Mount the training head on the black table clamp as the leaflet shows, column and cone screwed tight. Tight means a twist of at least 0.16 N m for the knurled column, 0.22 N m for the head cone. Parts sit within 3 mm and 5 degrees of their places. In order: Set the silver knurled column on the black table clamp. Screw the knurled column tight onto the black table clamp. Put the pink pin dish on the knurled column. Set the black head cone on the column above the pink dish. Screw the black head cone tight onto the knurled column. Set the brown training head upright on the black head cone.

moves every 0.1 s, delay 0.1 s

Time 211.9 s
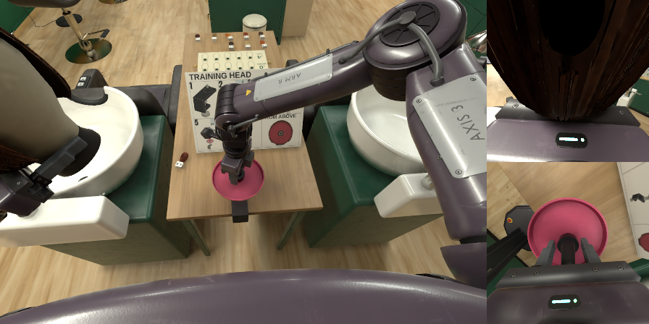C558 R497657337501600500517500599051e553543314 L430575312559489580581500441058e381531198 E496557

R501499499500447501500e498499500
R501500499500447501500e498500500
R501499499500447500500
R501499498500455500500
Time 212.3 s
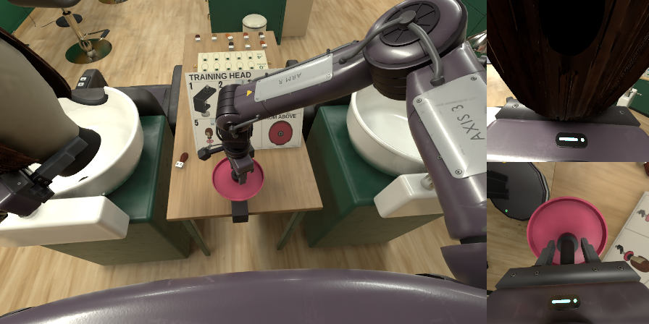C558 R497658337500600500440500580051e552541314 L430575312559489580581500441058e381531199 E496557

R501499499500476500500
hold
hold
R502499499500501500484
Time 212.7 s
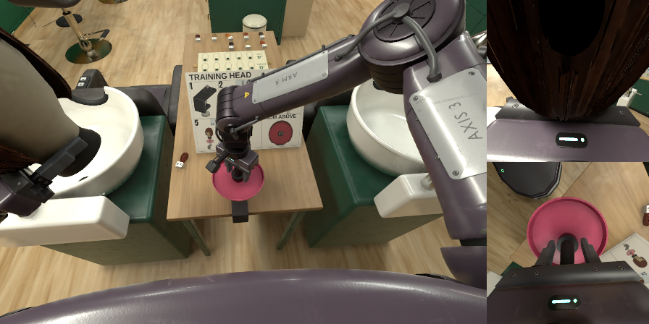C558 R497657337501600500418501557051e550539313 L430575312559489580581500441058e381531199 E496557

hold
hold
hold
hold
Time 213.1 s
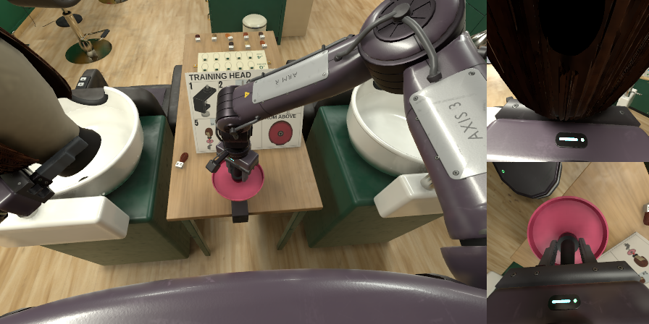C558 R497657337501600499419501558041e550540313 L430575312559489580581500441058e381531199 E496557

hold
R501499499500508501493
R501499499501529500504
R500499499501546500500
R500499499500552501500
